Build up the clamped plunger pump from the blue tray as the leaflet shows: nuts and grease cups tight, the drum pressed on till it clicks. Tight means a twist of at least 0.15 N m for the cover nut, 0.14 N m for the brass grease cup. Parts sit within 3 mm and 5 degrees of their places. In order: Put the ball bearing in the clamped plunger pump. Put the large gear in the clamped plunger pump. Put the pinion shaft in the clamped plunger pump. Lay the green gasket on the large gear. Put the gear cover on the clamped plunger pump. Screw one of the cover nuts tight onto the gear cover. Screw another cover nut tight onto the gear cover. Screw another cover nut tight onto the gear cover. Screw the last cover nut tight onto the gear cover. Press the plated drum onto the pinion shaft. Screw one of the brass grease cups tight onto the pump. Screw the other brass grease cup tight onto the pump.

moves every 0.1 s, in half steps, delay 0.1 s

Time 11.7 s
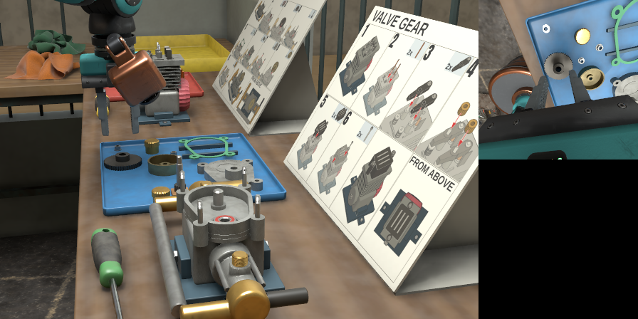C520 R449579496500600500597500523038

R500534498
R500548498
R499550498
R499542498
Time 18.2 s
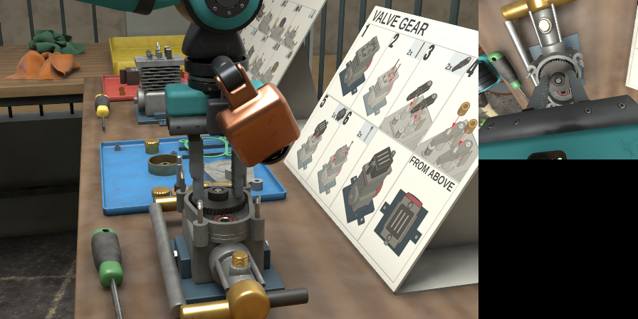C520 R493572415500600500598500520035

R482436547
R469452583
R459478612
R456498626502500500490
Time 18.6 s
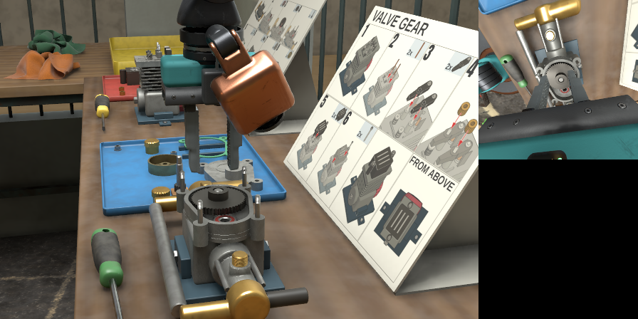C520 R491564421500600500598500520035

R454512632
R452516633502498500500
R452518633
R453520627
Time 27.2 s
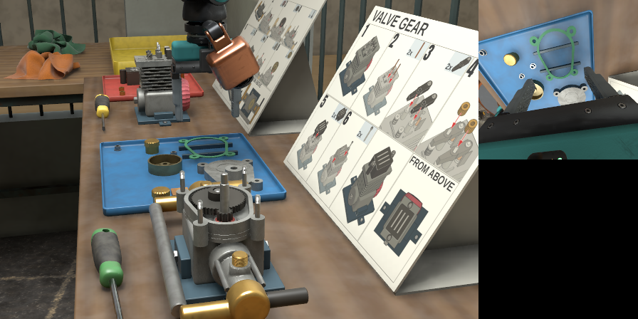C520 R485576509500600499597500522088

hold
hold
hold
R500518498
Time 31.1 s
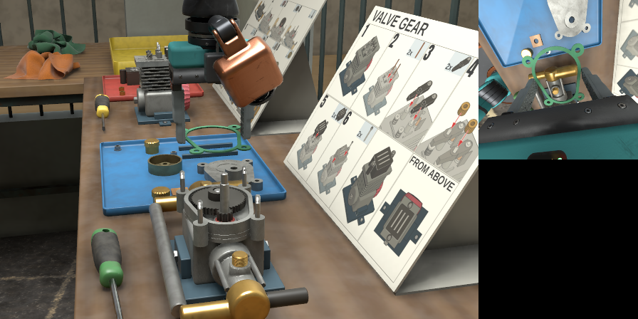C520 R491565447500600500597500523079

R510454367
R512456367
R511474369
R510496377
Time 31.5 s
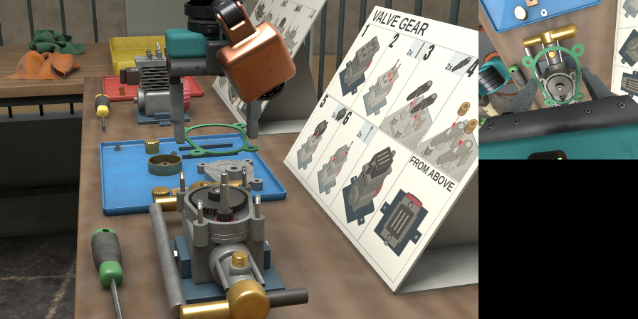C520 R493558426500600501597500523079

R506528409
R502546445
R501542478
R500526492
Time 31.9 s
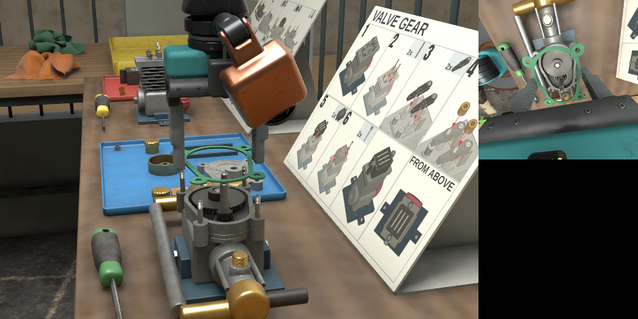C520 R494562412500600500597500523079

hold
hold
hold
R498506500
R498514501
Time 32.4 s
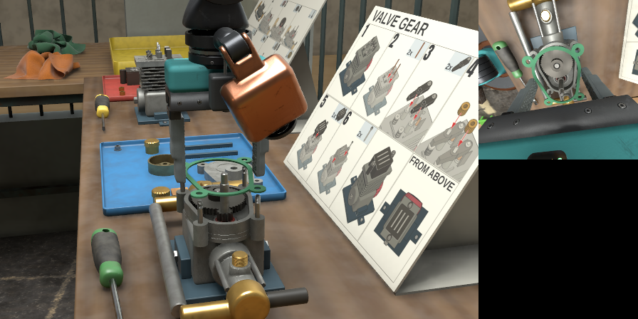C520 R494565411500600500597500523079

R498522501
R498524500
R498524500
R500524500
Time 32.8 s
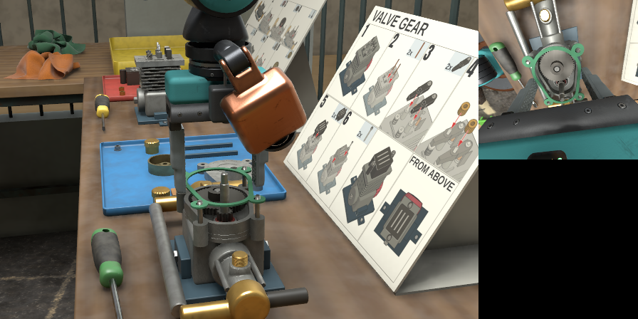C520 R494568411500600500597500523079

R500520500
R498516500
R498510500
hold
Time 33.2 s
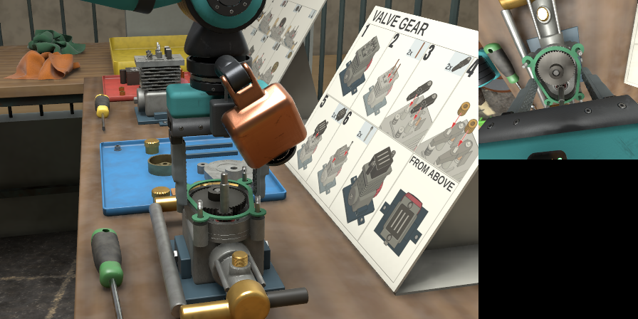C520 R494572412500600500597500523079

R498502500
hold
hold
R498500500500500500509
hold
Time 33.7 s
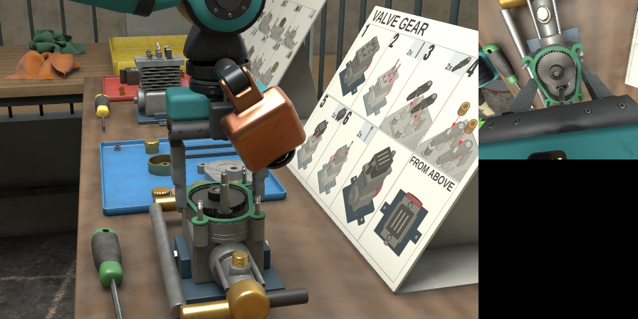C520 R494572412500600500597500523083

hold
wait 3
R499468504
R499440512
R500424545
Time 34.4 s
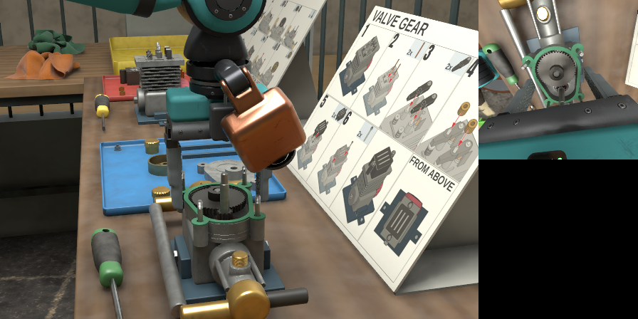C520 R494572412500600500597500523088

R502434581
R504468614
R506500631
R507524639
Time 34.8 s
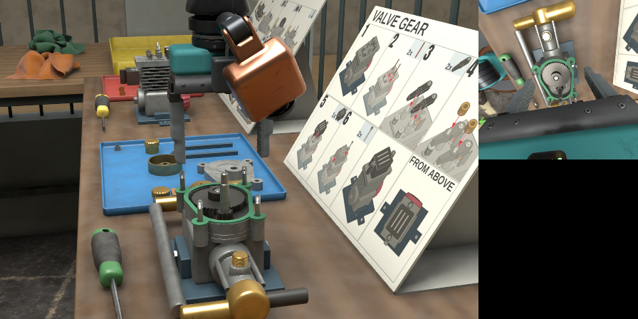C520 R495561422500600499597500522088

R505534643502498500460
R505538643502498500460
R505538643502498500460
R505536641
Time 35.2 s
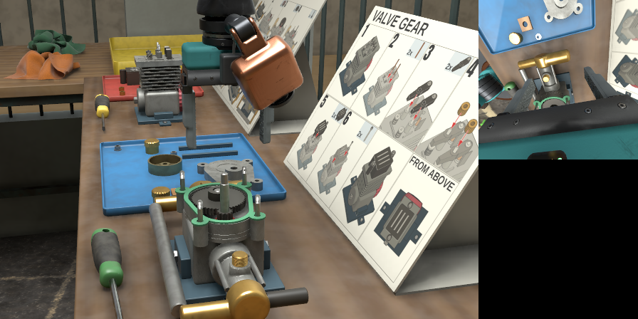C520 R496566445500600499597500523088

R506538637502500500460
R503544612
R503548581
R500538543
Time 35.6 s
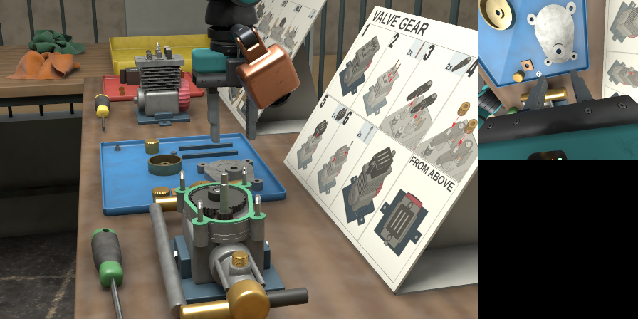C520 R497572467500600499597500523043

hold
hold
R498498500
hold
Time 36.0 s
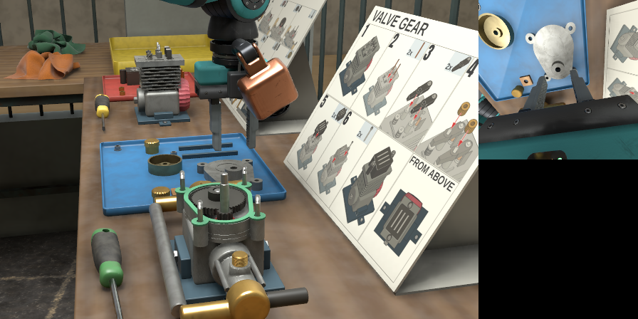C520 R497577472500600500597500523043

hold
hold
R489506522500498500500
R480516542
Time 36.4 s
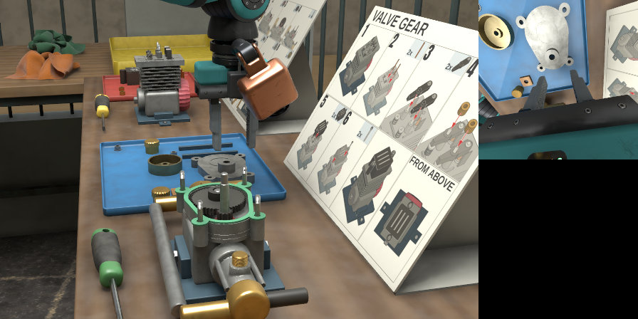C520 R497577473500600500597500523043

R479536546
R484552531500498500500
R491556512
R496546501
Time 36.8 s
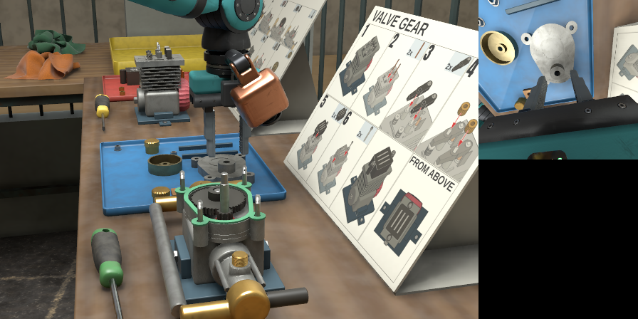C520 R495583479500600499597500524043

R499526498
R499512498
hold
hold
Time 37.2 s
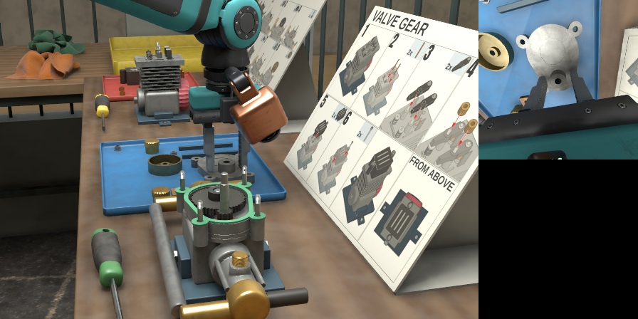C520 R494588479500600499597500525043

hold
R499496498500500500460
R499496498500500500460
R499496498500500500464
hold
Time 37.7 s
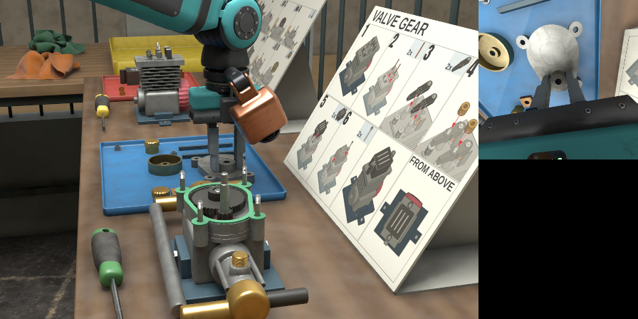C520 R494588479500600499597501525028

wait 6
R500468494
R499438487
R500406467
R499396442
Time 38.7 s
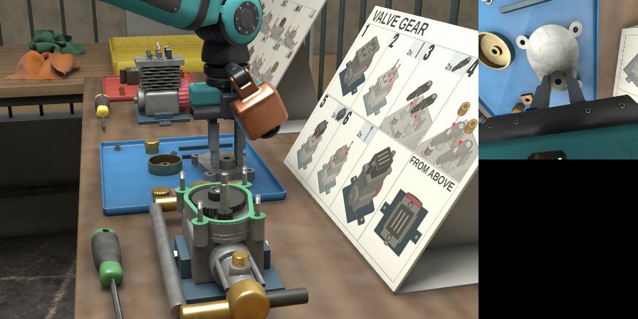C520 R495585479500600499597500525028

R500406413
R500424388
R501442374
R501450366
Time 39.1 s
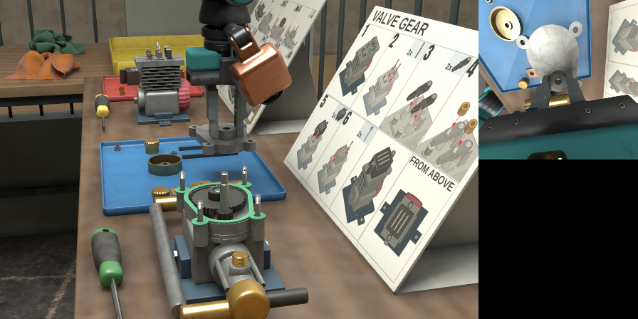C520 R495570467500600500597500525028

R500454364
R500456364
R500456364
R501456364
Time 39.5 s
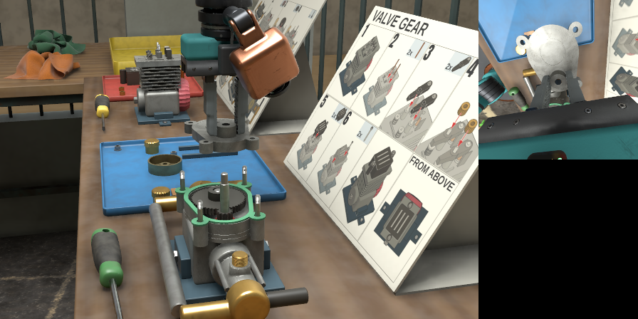C520 R495563446499600500597501525028

R501456364
R501456364
R501462366
R499472372
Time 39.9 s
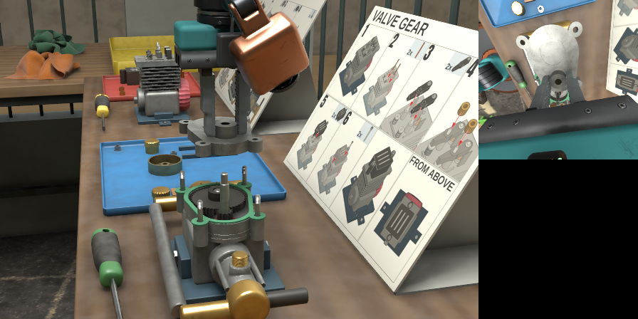C520 R495556424500600500597500525028

R501502399
R498528434
R500534467
hold
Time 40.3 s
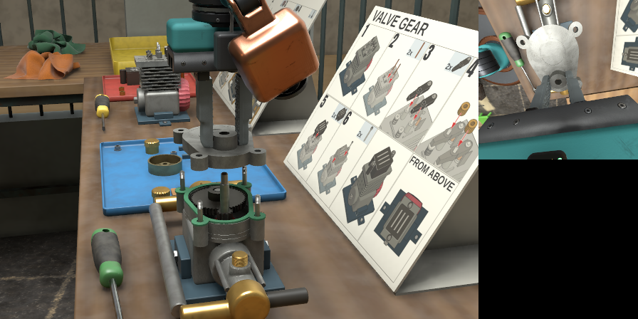C520 R496554406500600500597500525028

R499506496500502498500
hold
hold
hold
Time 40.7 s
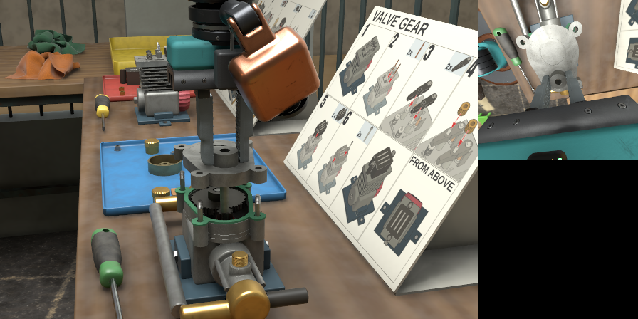C520 R496557405500600500597500524028

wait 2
R498498501
hold
R498500501
hold
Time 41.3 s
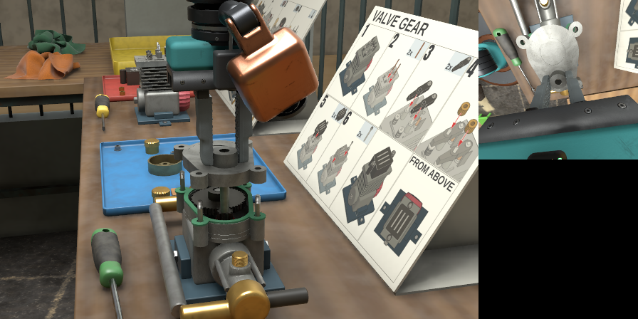C520 R496558405500600500597500524028

hold
hold
R500504500
R500514500500498500500
R500520500
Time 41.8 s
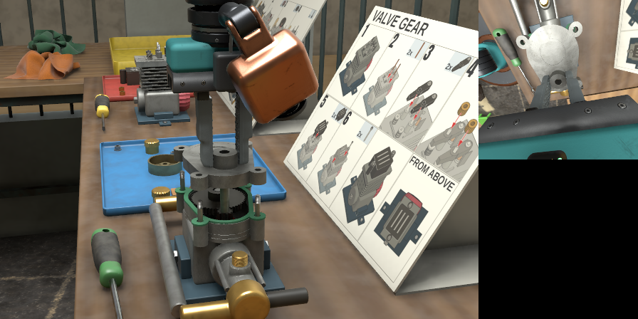C520 R496558405500600500597500524028

R498522500
R498524500
R496526499
R498526500
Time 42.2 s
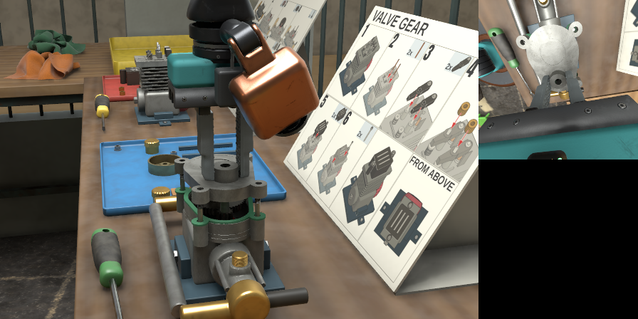C520 R496562405500600500597500525028

R498524500
R498520500
R498514500
R498508500
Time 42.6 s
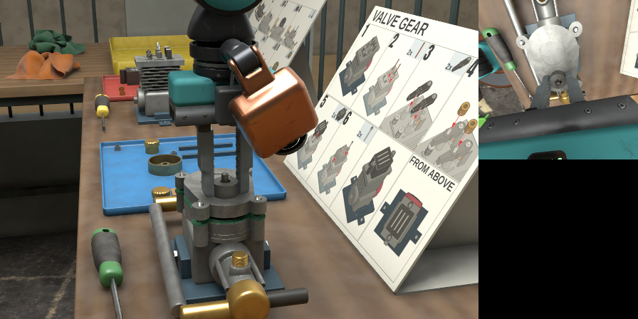C520 R496567405500600500597500525028

hold
R498500500
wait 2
R498500500500500500511
hold
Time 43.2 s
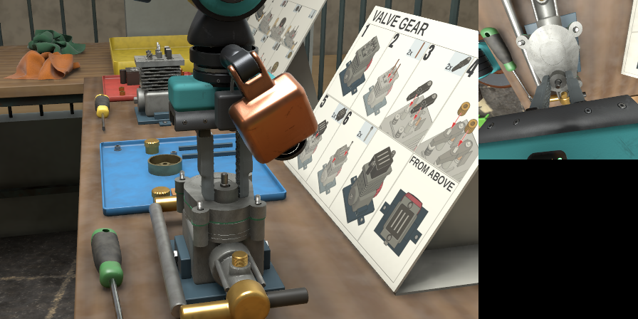C520 R496568405500600500597500525028

hold
hold
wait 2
R497468505500494500500
R492444516500482500500
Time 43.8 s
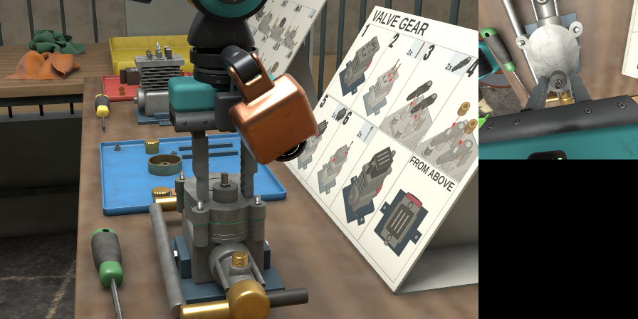C520 R496568405500600500597500525039

R482438547500448500500
R469456580500410500500
R461486607502380501500
R456506619502366501483
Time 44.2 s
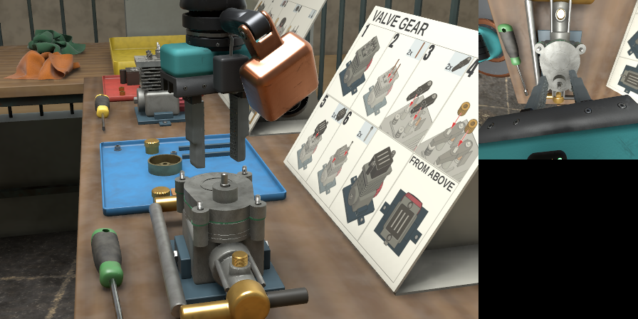C520 R493560413500600499585500553039

R454520621502360501500
R454524623501358502500
R454526624503358501500
R453526623503360501500
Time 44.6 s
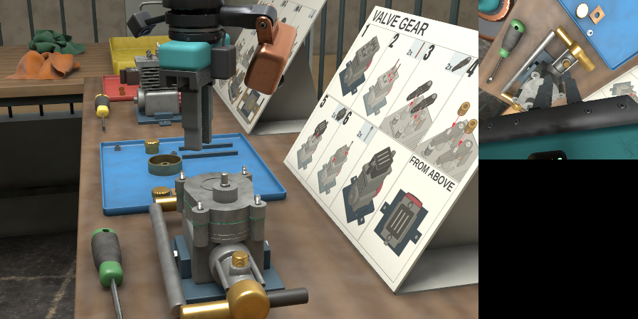C520 R486562433500600499522501597022

R453526623502360500500
R453526623502360500500
R454526624502358501500
R453526624502358501500
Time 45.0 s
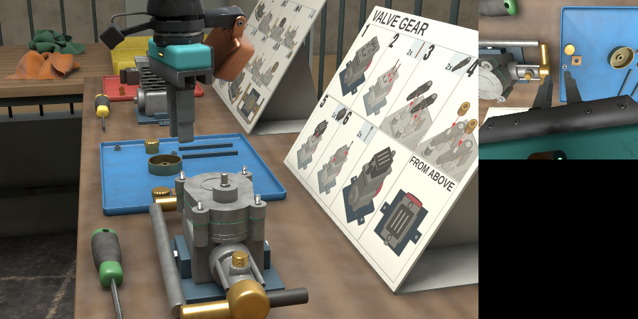C520 R479567453501600499446501584022

R454526624502358501500
R455526623501360502500
R453526622502360503500
R453526622501360504500
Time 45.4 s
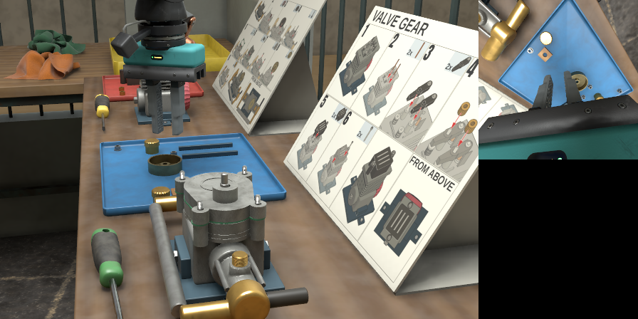C520 R472571473501600499402501521022

R454524622502360502500
R456528617502366502500
R464534596502390501500
R474540568502420501500
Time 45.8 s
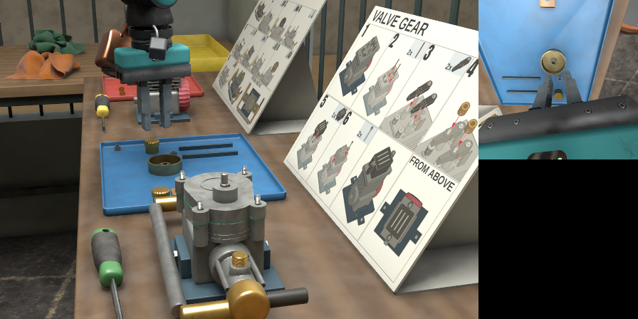C520 R465575492500600499416500446022

R484532538502456501500
R492518514501480501500
hold
hold
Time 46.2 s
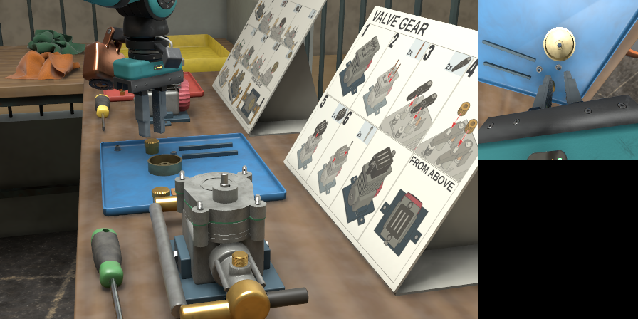C520 R462580499500600500433500426022

R499498499500500500500
hold
R499508499
R499526499500502500500
R497542497
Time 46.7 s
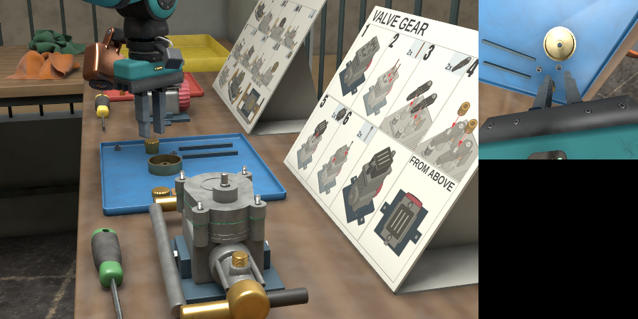C520 R462581499500600500433500426022

R499550499
R497546497
R497538497
R499524499
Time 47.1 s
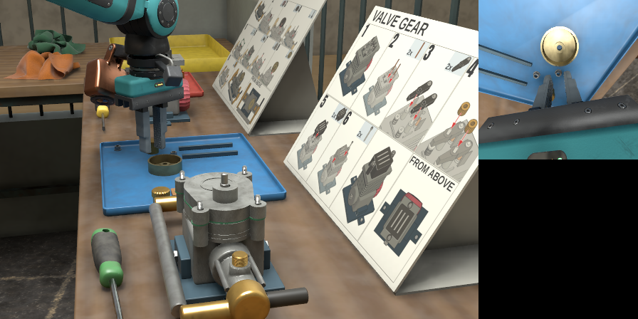C520 R462588499500600500432500426022

hold
R499504499
hold
hold
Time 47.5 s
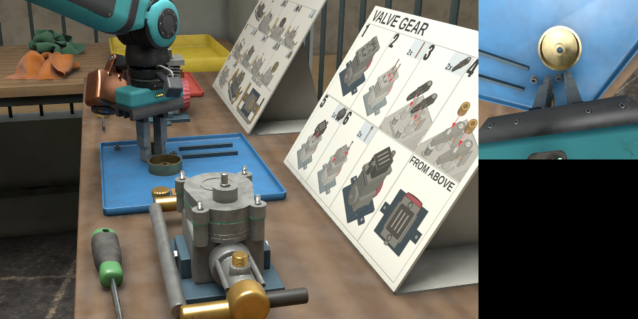C520 R462592499500600500432500426022

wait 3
R500496497
hold
R499496496
hold
hold
R499496499500500500479
hold
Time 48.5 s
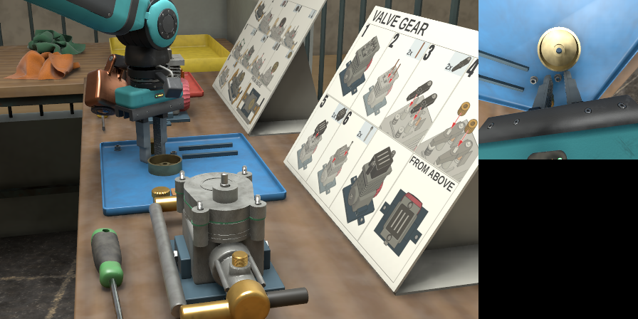C520 R462592499500600500432500426022

hold
hold
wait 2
R499468493
R504440483500498500500
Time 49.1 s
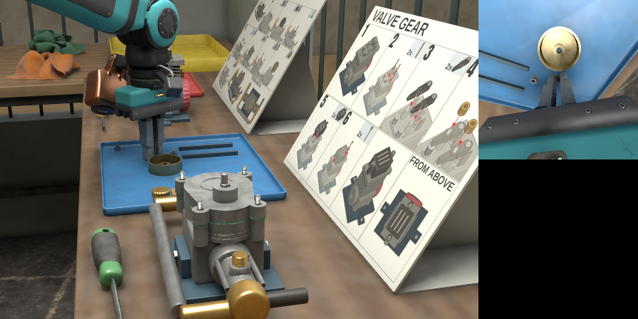C520 R462592499500600500432500426009

R509418454501492499500
R518418422500484500500
R526432391500478500500
R531446376500474500500
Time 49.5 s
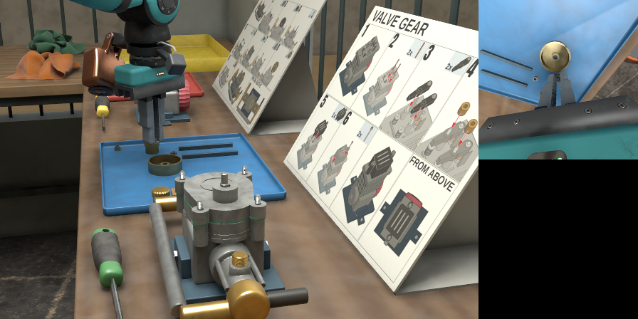C520 R464580491500600500436500423009

R533458367499472498500
R534462364499472498500
R533464362497472499500
R533462363497472499500
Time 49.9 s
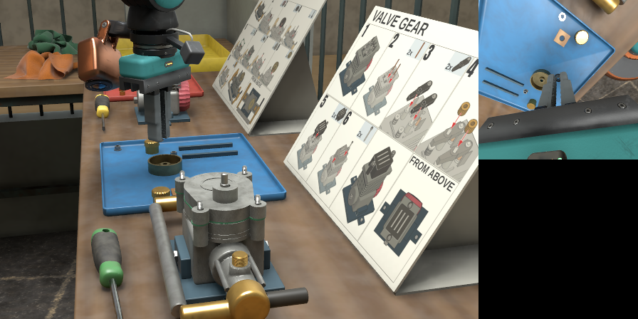C520 R469573471500600501449501414009

R533464362497472499500
R533464362497472499500
R533464362497472499500
R534464363497472499500
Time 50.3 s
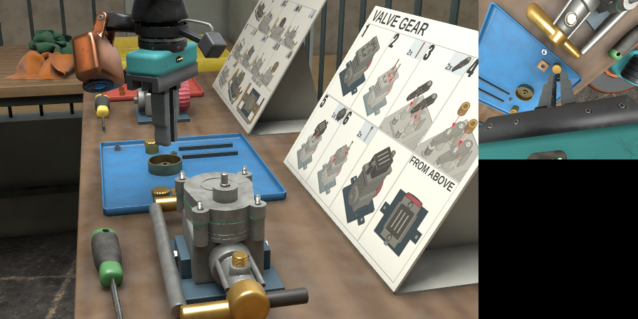C520 R475567449499600501464501407009

R535464364497472499500
R534468370497472499500
R528484391498476499500
R520504417498482499500
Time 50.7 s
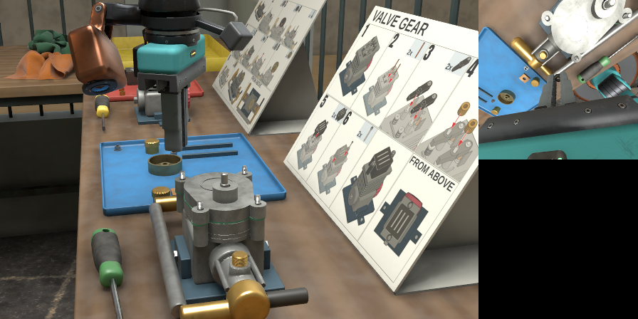C520 R481562427500600501479501402009

R511512451
hold
hold
hold
